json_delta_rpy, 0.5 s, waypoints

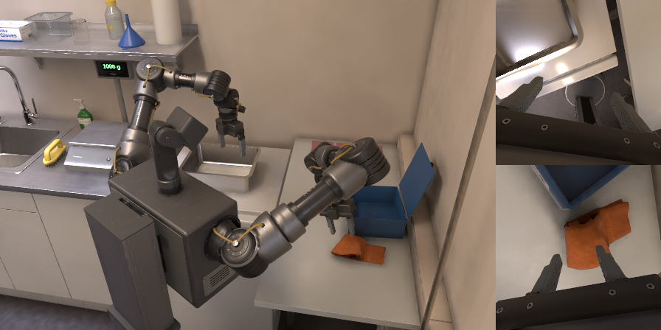R 509 -271 76, 7 -26 -96, 26 -93 27, 56. L 495 228 213, 0 -7 -100, -7 -100 7, 110. Base. Camera -477 -833 1055, 59 60 -54, 69 -72 -4

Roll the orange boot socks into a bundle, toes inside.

{"right": {"position": {"x": 3.9, "y": -0.8, "z": -52.4}, "rotation": {"roll": 0.4, "pitch": 0.2, "yaw": -12.3}, "grip": 0.28}, "left": {"position": {"x": 0.8, "y": -0.7, "z": -0.2}, "rotation": {"roll": 0.1, "pitch": 0.1, "yaw": 0.0}}}
